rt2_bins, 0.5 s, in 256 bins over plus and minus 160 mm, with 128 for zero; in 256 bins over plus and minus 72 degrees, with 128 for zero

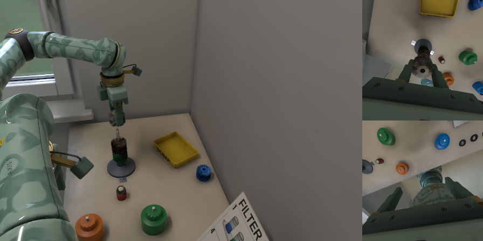R 281 46 301, 0 0 -100, 0 -100 0, 110. L 359 447 221, 1 -2 -100, 41 -91 2, 44. Base. Camera 478 -309 786, 9 79 -61, 100 -8 5

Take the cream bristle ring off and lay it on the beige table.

0 128 128 128 128 128 128 0 138 201 106 129 128 120 176 128 128 128
